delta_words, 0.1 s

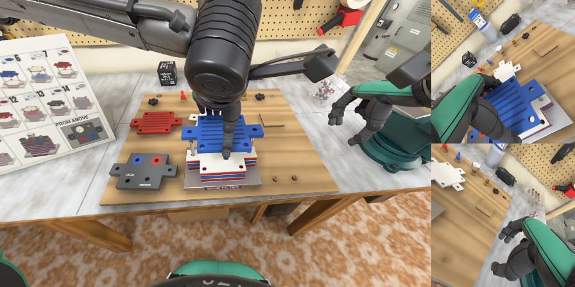R 278 246 258, 0 100 0, -6 0 100, 46, tips 15 16 124, 24 78 126, 7 78 126, -10 40 66, -21 39 59. L 16 242 249, 0 100 -2, 6 -2 -100, 96, tips 15 13 122, 21 -106 124, 4 -104 125, -12 -104 121, -28 -100 105. Base. Head 3 44. Camera 392, 0 75 66, 100 0 0

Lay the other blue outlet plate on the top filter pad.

R right 0 open 1t500500500i500500500r500500500l500501499 L down 5 ccw 1 close 8t500492502i500502501m500505501r500502501l500500501 B500500500 E500499
